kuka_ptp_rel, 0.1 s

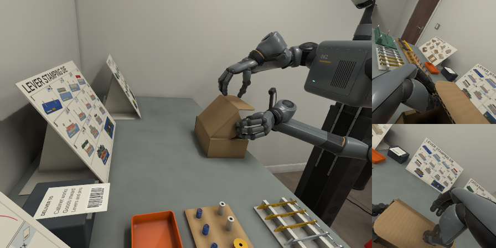R joints 66 30 -60 106 32 -96 80, 591 41 221, 8 0 -100, 100 -6 8, 44, tips 17 17 124, 26 77 124, 6 77 124, -15 77 121. L joints 1 12 -34 104 -59 -64 150, 593 147 132, 92 -23 -32, -25 -97 -2, 0, tips 17 -38 124, 24 -53 125, 6 -53 123, -14 -62 120. Torso joints 642. Base. Camera 921 711 369, -22 -90 -38, -97 19 11

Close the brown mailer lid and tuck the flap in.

R: PTP_REL {A1 0.07, A2 -0.11, A3 -0.05, A4 -0.11, A5 -0.01, A6 -0.02, A7 0.01}
R: GRIP(44.4)
L: PTP_REL {A1 -0.04, A2 0.05, A3 0.05, A4 0.03, A5 0.06, A6 0.06, A7 0.02}
L: GRIP(0.1)
